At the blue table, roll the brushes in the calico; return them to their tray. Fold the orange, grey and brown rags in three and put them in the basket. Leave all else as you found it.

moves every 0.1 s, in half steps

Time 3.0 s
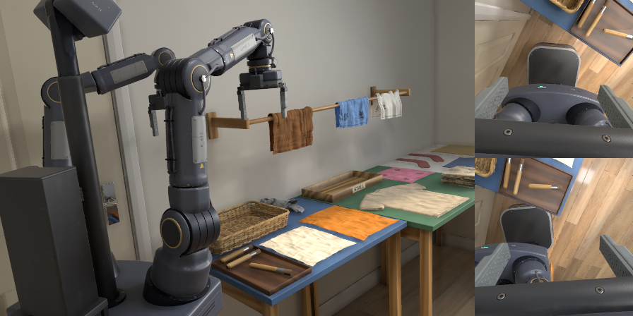C512 R514533542500600500592500460110e469501484 L443543573500600500591500460110e373504543

R499498499 L499498499
B499498502
B496492506
B491484512
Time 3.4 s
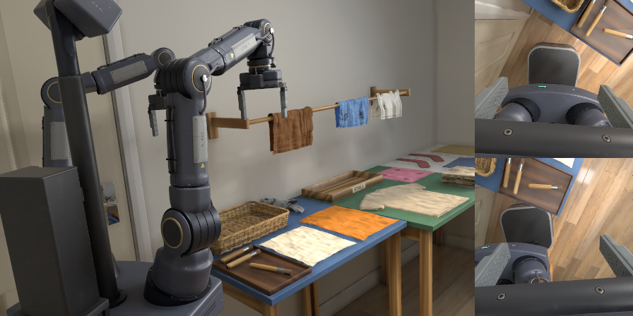C512 R515533542500600500592500461110e470501483 L443543572500600500592500461110e374504541

R501500493 B487476518
B483468525
B480461530
B476454535
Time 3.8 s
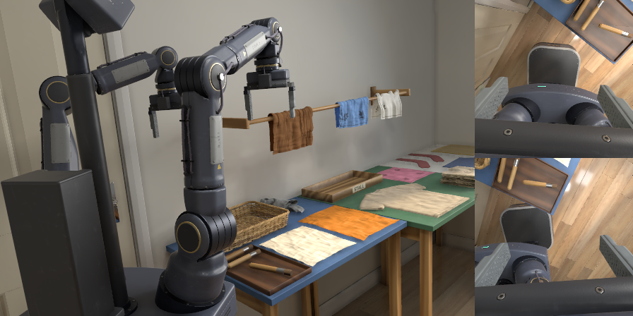C512 R520533537500600500595500468110e478501476 L446543562500600500595500468110e379504528

B474449539
B472445543
L500500497 B470440546
B468436548
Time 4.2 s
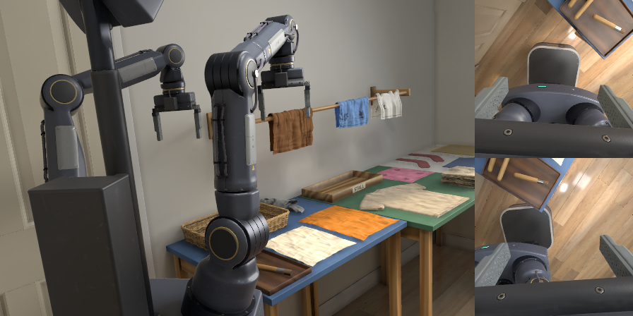C512 R530533530500600500598500480110e495501465 L453543545500600500598500480110e390504504

B468435549
B468435550
B468434551
B468437549
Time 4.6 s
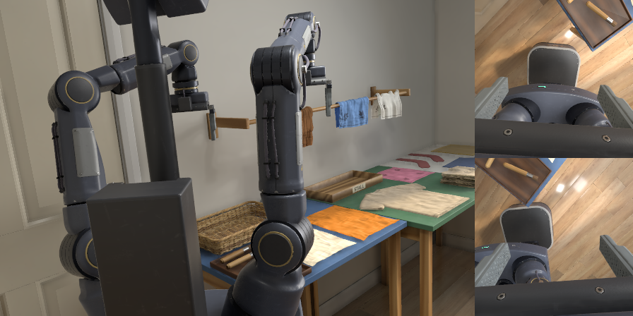C512 R542533524500600500600500494110e517501455 L464543528500600500600500494110e408504479

B469438547
B471444543
B473447541
B476454536
